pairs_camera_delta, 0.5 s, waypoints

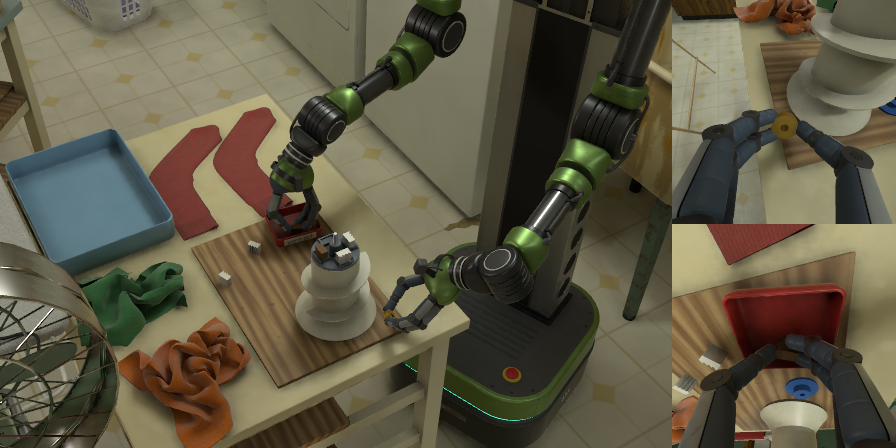R -86 1 1828, 3 85 53, 93 -22 31, 13, tips 0 -16 145, 12 10 145, -12 18 147. L 107 168 1616, -74 58 33, -22 -68 70, 18, tips 0 20 145, 12 -16 147, -12 -13 146. Base. Camera 1309, 0 -72 -70

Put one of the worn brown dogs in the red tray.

R: position x=+0 y=+1 z=+1 rotation rx=+0.4 ry=-0.3 rz=-0.3 grip=+7 thumb thumb_x=+0 thumb_y=-4 thumb_z=+1 index index_x=+0 index_y=+5 index_z=+1 middle middle_x=+0 middle_y=+3 middle_z=+0 | L: position x=+1 y=+1 z=+1 rotation rx=+0.0 ry=+0.1 rz=-0.1 grip=-15 thumb thumb_x=+0 thumb_y=-7 thumb_z=-2 index index_x=+0 index_y=+6 index_z=-2 middle middle_x=+0 middle_y=+5 middle_z=-1 | base forward=+0 left=+0 turn_left=+0.0
